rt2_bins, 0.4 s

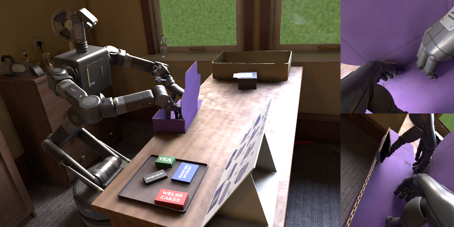R 590 -63 797, 1 0 -100, 13 99 0, 47, tips 15 16 125, 21 78 125, 4 78 125, -12 78 122, -28 80 109. L 576 57 817, 2 -20 -98, -99 -11 0, 88, tips 16 5 124, 21 -98 126, 4 -98 125, -12 -99 121, -28 -98 106. Base. Camera 1155 -1166 1446, -42 80 -43, 90 41 -12

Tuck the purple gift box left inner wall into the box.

0 128 128 128 128 128 128 140 128 128 128 128 128 127 128 128 128 128 128 128 128 128 128 121 187 136 127 127 128 19 128 128 128 128 128 128 128 128 129 128 128 128 128 128 128 128 128 128
